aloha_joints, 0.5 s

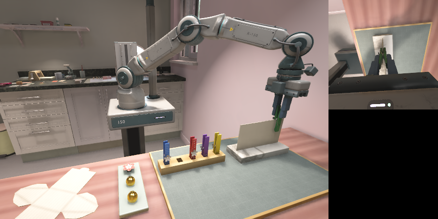R joints -49 53 -9 54 8 74 131, 533 477 160, 0 0 -100, 100 1 0, 17. Torso joints 539. Base. Camera 925 -54 363, -91 25 -33, 27 96 -1
[-0.860, 0.929, -0.161, 0.939, 0.138, 1.285, 2.281, 0.15, 0.539, 0.000, 0.000, 0.000]

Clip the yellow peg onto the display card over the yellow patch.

[-0.859, 0.923, -0.162, 0.935, 0.137, 1.294, 2.281, 0.29, 0.539, 0.000, 0.000, 0.000]
